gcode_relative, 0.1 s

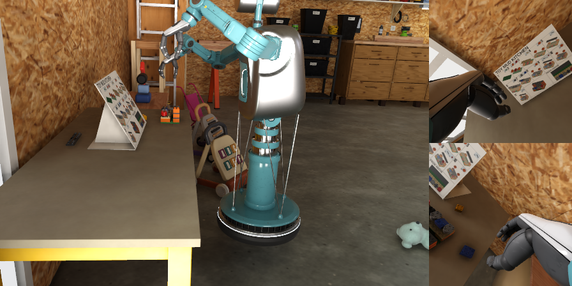R 519 -307 926, -1 0 -100, 100 8 -1, 48, tips 15 15 124, 21 78 125, 4 78 125. L 501 332 1097, 0 0 -100, -100 -9 0, 14, tips 15 -32 125, 21 -61 126, 4 -62 126. Base. Camera 498 1832 1223, -12 -94 -31, -99 11 5

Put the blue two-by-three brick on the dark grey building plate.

T1 G91 G1 X3.7 Y4.5 Z-23.1 A0.0 B-0.2 C2.2 S47.9
T2 G91 G1 X0.0 Y0.0 Z0.0 A0.0 B0.0 C0.0 S13.8
